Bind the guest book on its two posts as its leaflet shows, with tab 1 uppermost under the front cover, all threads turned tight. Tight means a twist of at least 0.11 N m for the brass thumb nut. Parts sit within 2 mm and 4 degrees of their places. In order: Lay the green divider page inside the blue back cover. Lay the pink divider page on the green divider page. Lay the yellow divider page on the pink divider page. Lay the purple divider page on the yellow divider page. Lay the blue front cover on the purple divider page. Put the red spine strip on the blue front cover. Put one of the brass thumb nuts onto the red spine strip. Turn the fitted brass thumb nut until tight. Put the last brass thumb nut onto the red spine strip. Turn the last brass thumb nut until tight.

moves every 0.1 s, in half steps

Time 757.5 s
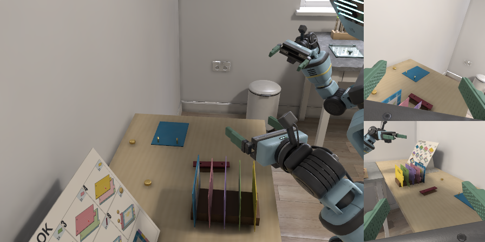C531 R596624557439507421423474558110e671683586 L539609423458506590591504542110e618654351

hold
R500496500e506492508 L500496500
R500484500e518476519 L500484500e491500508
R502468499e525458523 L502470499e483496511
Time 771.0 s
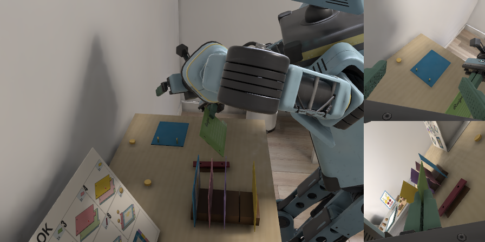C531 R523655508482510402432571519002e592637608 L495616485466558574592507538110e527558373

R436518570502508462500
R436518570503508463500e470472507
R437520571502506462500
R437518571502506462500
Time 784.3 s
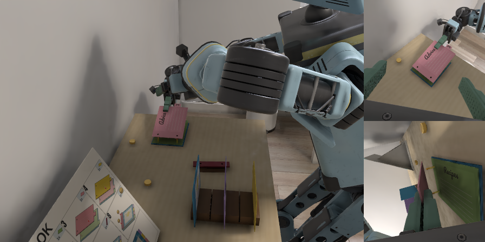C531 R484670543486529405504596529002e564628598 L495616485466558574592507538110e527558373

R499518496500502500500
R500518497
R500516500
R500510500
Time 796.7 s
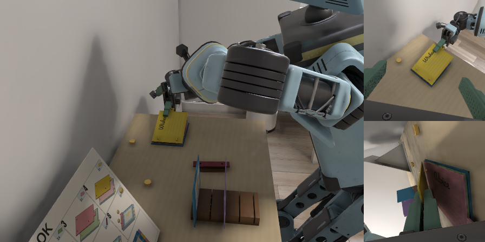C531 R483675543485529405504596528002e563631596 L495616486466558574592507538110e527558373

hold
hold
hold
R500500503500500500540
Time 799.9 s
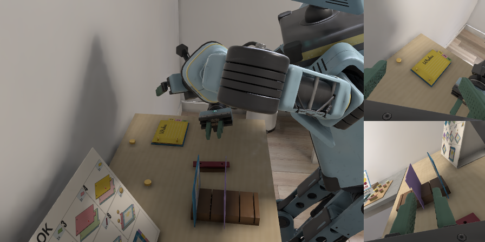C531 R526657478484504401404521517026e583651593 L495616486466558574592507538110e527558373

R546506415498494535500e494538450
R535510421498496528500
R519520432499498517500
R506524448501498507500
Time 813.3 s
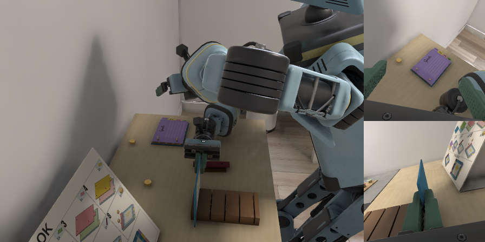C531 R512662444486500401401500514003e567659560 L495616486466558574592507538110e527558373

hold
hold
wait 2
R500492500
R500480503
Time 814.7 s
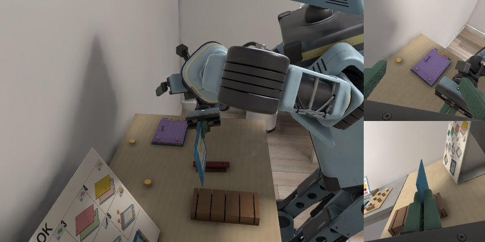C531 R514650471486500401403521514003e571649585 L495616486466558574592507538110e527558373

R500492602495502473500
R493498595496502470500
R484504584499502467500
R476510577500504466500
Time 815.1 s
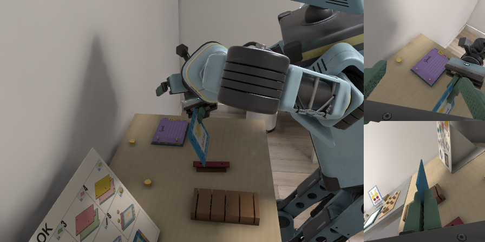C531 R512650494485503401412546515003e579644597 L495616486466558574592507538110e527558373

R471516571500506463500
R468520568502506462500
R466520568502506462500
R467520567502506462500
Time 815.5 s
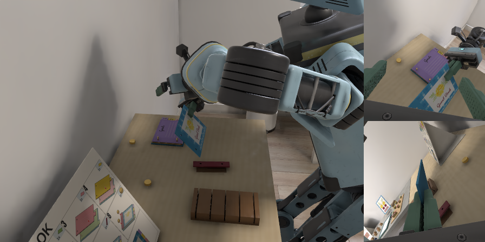C531 R505654509482509402430568519003e580638602 L495616486466558574592507538110e527558373

R467522567502508462500
R467522567502508462500e490468516
R467520567502506462500
R467520567503506463500
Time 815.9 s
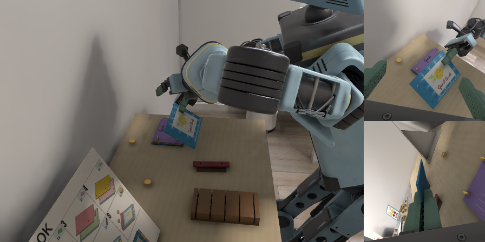C531 R498658522481515403450583523003e578632606 L495616486466558574592507538110e527558373

R469520565503506463500
R470520567502506462500
R470520567502506462500
R469520565502506462500
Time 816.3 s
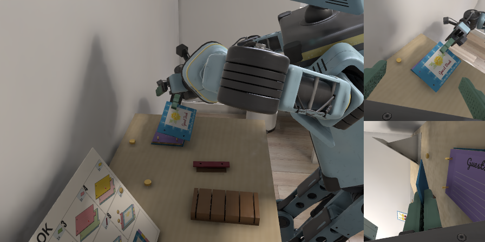C531 R491663538482524405480594527003e573628605 L495616486466558574592507538110e527558373

R470518564502506465500
R472518560501506467500
R479514544502504475500
R486510527501502483500
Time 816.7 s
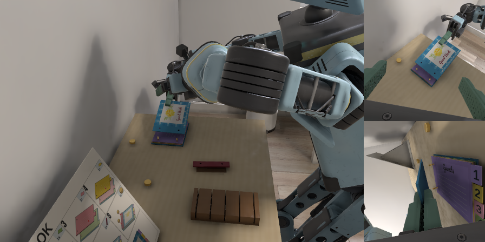C531 R485667549485529405502596529003e567625602 L495616486466558574592507538110e527558373

R495504512501502492500
R498500504
hold
hold
R499502496
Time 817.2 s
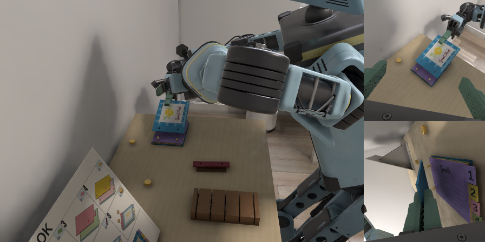C531 R485667550485530406505595529003e566625602 L495616486466558574592507538110e527558373

R499502490
R497506481
R496508477
R497510474497498500500
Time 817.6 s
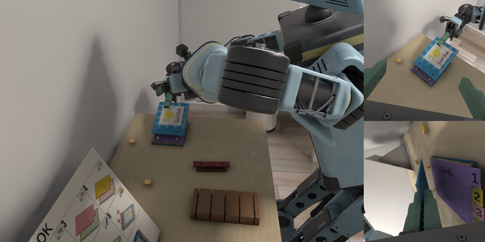C531 R484668547485530406505596529003e565626601 L495616486466558574592507538110e527558373

R496512477
R497516484
R499516493
R499516498
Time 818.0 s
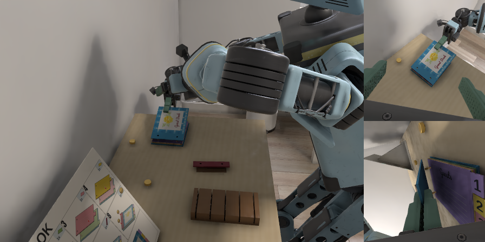C531 R484671543486529405504596528003e564628598 L495616485466558574592507538110e527558373

R499516498
R500512500
R500506500
hold
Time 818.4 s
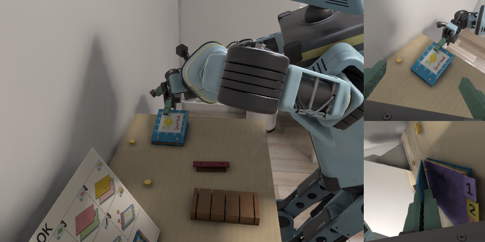C531 R484674543486529405504596528003e563629597 L495616486466558574592507538110e527558373

hold
hold
R500500500500500500518
hold
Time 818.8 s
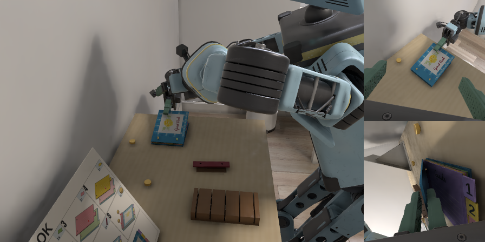C531 R484674543486529405504596528018e563629597 L495616486466558574592507538110e527558373

hold
hold
R500500503500500500540
R501500507
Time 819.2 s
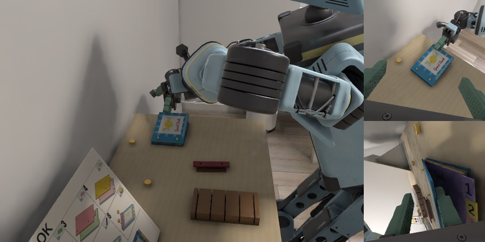C531 R484674544486529405504596528042e563629597 L495616485466558574592507538110e527558373

R503500516
R505500525
R504500530
R505500535
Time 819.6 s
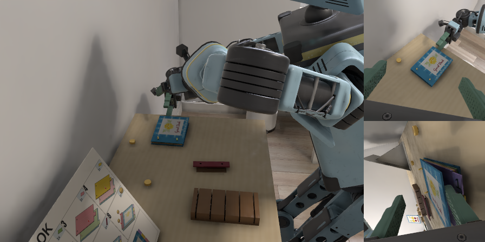C531 R484674549486529405504596528061e564629597 L495616486466558574592507538110e527558373

R507496533501500502500
R506494532500500503500
R505478522502498509500
R502456509504496517500
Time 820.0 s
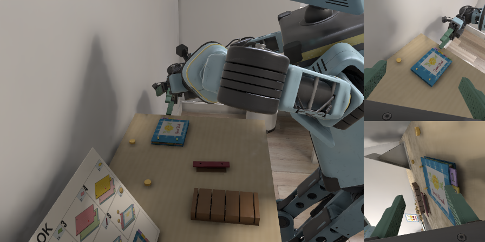C531 R486670555485529405499596529061e565627600 L495616486466558574592507538110e527558373

R502436499504492523500
R501430492503492526500
R499440490504494523500e511472522
R499458493503496516500
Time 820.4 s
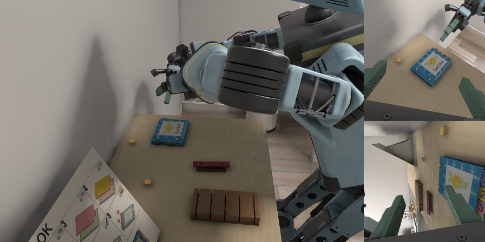C531 R485657553485529405481593531061e568622605 L495616485466558574592507538110e527558373

R499478496502496509500
R499492498
hold
hold
hold
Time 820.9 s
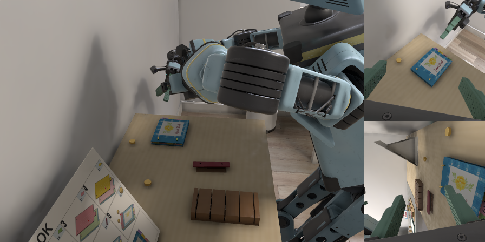C531 R485655553485529405479592532061e568620606 L495616486466558574592507538110e527558373

R503504495503504497460 L502500480499496496500
R508512488506508492460 L504500455497490490500
R516522479511512485460 L507498424494484484500
R520530470515518480500 L506498401492478478500
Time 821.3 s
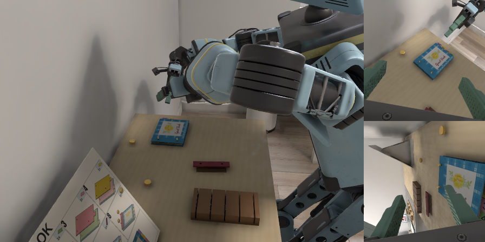C531 R487658550482535408486592537057e571619608 L496616476465562570590502544110e534555367

R523534465516522479460 L507500390492474475500
R524532467516520479460 L509502399492476478500
R515520480510512487472 L507504437496486485500e546502464
R503506495 L502502477498496494500e523472502
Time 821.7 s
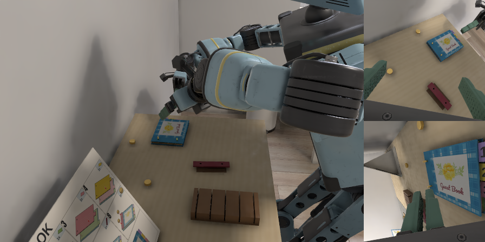C531 R492664544476547415504588547000e576617612 L498616456464569562581491557110e548555355

L498502501e511456522
R501502502500500500500 Le509456526
R503502497502502499500 L501500492499498498460e514464517
R510516484509508489500 L503504451497490490460e533504475
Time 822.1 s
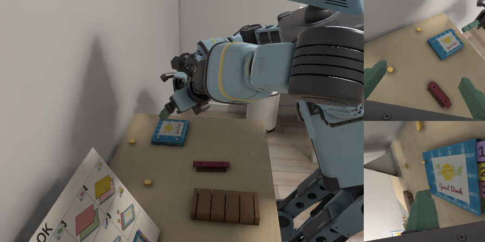C531 R492664544476547415505588548000e576617612 L497616456464571561581491558103e550547359

R517534473514516483500 L506510411497480481460
R516546476511514485500 L509520393499476477463
R510548487506508492500 L512526396499476477500
R503542495503504495500 L510532419500480482500
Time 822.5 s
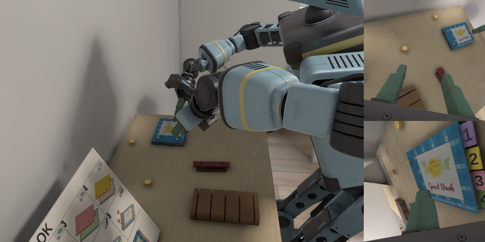C531 R495673539474557422518582554000e576616612 L499619435466576555568480570052e563563344

R500526500 L507534440503484485500e540562467
R501518502 L506536448504486486500e537514485
R502512499 L507550450508482485500
L507572458513478481500
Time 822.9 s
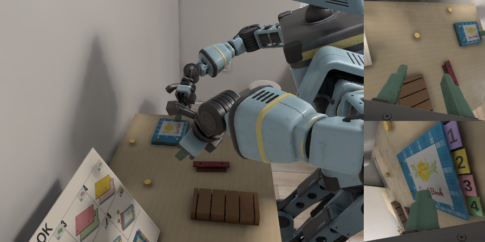C531 R495678539473557422519582554000e576617611 L501628423467577555556469577052e572569339

L504584492516476479500
R498500501 L501582533515478480500e459576495
L501558551507482484500e458620491
L499526545499486490500e470644499
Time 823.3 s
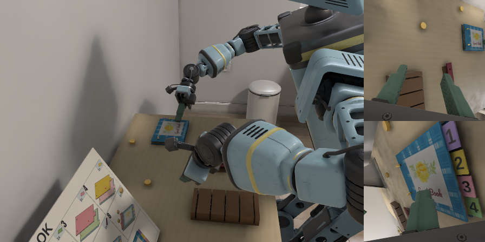C531 R495678540474557422519582554000e576618611 L502644427470576558538454580052e566584338

L497508537495488494500e478658511
L498508538496490493500e470654530
L497504539496492493500
L498504551491492492500
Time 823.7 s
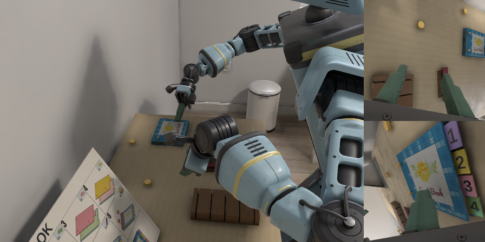C531 R495678539473557422519582554000e575618611 L501646434470579554530454584052e560615343

L503500566487488490500
L505494577483486489500
L510490583477484488500
L518488590471484490500e377520637
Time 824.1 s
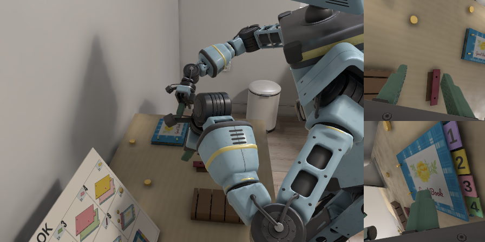C531 R495678539473557422519582554000e575618611 L502645451472587540517463592052e539632364

L529492588468484496500e383478632
L538500580467484501500e398452625
L551518570469488510500e424450611
L562536558474492516500e444456604
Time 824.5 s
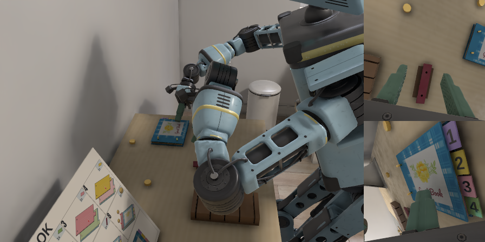C531 R495678540474557422519582554000e575618611 L510646469468594515506487599052e517625391

L569550544481494521500e461464593
L568560532487498524500e471472587
L554564520492500522500e481476571
L536566512496502514500e490484550
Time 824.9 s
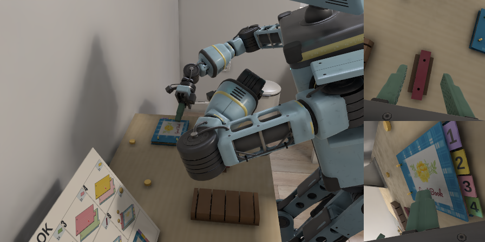C531 R495678540474557422519582554000e575618611 L523658477452588503505499600052e510618409

L518554506e496484529
L506536500498500501500e495482512
L502520499e495486504
hold
